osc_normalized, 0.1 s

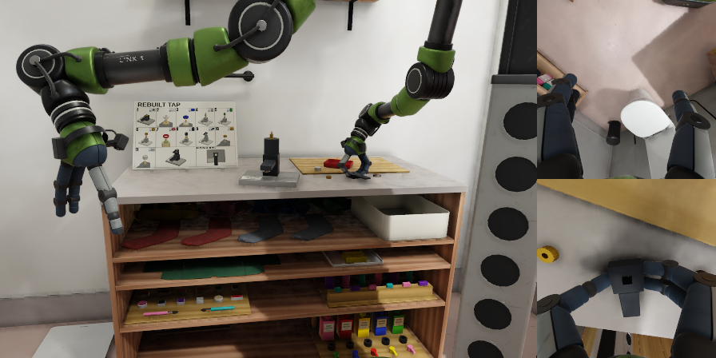R 409 -419 5, 0 0 -100, -43 -90 0, 35, tips 0 -26 128, 12 26 130, -12 27 130. L 443 593 129, 0 0 -100, -100 0 0, 126, tips 0 75 145, 12 -74 147, -12 -74 147. Base. Camera -142 906 344, 56 -79 -24, -81 -58 1

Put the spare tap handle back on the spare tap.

[-0.001, -0.002, 0.033, 0.000, 0.000, 0.000, 0.68, 0.000, 0.000, 0.000, 0.000, 0.000, 0.000, 0.000, -0.008, -0.002, 0.000, 0.000, 0.000, 0.000, 0.000, 0.000, -1.00, 0.000, 0.000, 0.000, 0.000, 0.000, 0.000, 0.000, 0.000, 0.000, 0.000, 0.000, 0.000]
